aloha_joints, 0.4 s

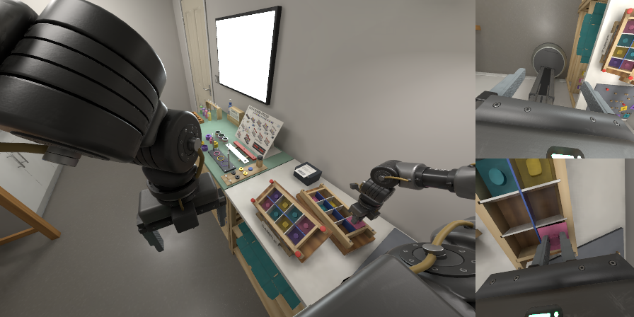R joints 44 93 -77 97 -58 -10 99, 278 -676 948, -1 -13 -99, -8 -99 13, 20. L joints 137 -1 -95 120 -58 36 -140, 316 -20 1285, 0 0 -100, 0 -100 0, 110. Torso joints 878. Base. Camera 129 -36 1588, 73 -32 -60, -40 -91 0
[2.386, -0.014, -1.657, 2.101, -1.010, 0.635, -2.446, 1.00, 0.771, 1.616, -1.341, 1.701, -1.021, -0.172, 1.728, 0.18, 0.878, 0.000, 0.000, 0.000]

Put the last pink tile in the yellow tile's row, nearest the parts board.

[2.386, -0.014, -1.657, 2.102, -1.010, 0.635, -2.446, 1.00, 0.766, 1.612, -1.345, 1.703, -1.013, -0.176, 1.732, 0.00, 0.878, 0.000, 0.000, 0.000]
